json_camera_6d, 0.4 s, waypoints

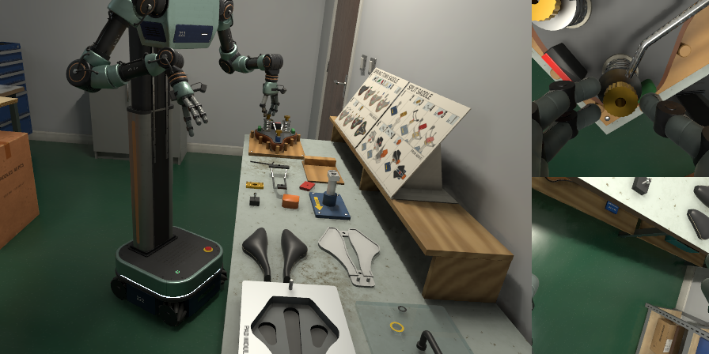R -229 -166 1286, 36 93 -1, 39 -16 -91, 126, tips 0 -75 146, 12 74 147, -12 74 147. L 12 -303 1859, -9 92 38, -61 25 -75, 30, tips 0 24 146, 12 -23 147, -12 -23 146. Base. Camera 557, 9 -92 -38
{"right": {"position": [-0.229, -0.166, 1.286], "rotation": [0.848, -0.320, 0.422, 0.391, -0.161, -0.906], "gripper": 0.126, "thumb": [0.000, -0.075, 0.146], "index": [0.012, 0.074, 0.147], "middle": [-0.012, 0.074, 0.147]}, "left": {"position": [0.012, -0.303, 1.859], "rotation": [0.786, 0.294, -0.544, -0.612, 0.249, -0.750], "gripper": 0.030, "thumb": [0.000, 0.024, 0.146], "index": [0.012, -0.023, 0.147], "middle": [-0.012, -0.023, 0.146]}, "base": [0.000, 0.000, 0.000]}

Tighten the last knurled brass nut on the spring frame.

{"right": {"position": [-0.228, -0.166, 1.286], "rotation": [0.848, -0.319, 0.422, 0.391, -0.161, -0.906], "gripper": 0.126, "thumb": [0.000, -0.075, 0.146], "index": [0.012, 0.074, 0.147], "middle": [-0.012, 0.074, 0.147]}, "left": {"position": [0.013, -0.304, 1.859], "rotation": [0.916, 0.223, -0.335, -0.393, 0.315, -0.864], "gripper": 0.030, "thumb": [0.000, 0.024, 0.145], "index": [0.012, -0.023, 0.147], "middle": [-0.012, -0.023, 0.146]}, "base": [0.000, 0.000, 0.000]}
